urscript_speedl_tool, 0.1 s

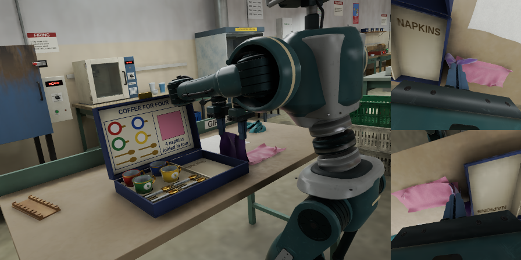R 162 318 1107, -1 100 3, -77 1 -64, 2. L 86 316 1196, 2 100 -2, 76 0 65, 2. Base. Camera 449, -2 24 97, 100 10 0

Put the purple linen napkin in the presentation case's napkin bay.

speedl(in_tool([0.005, 0.090, 0.006, 0.00, 0.00, 0.00]), a=5) # right
rq_move(242) # right
speedl(in_tool([-0.003, -0.090, 0.003, 0.00, 0.00, 0.00]), a=5) # left
rq_move(243) # left
set_base([0.000, 0.000, 0.00])
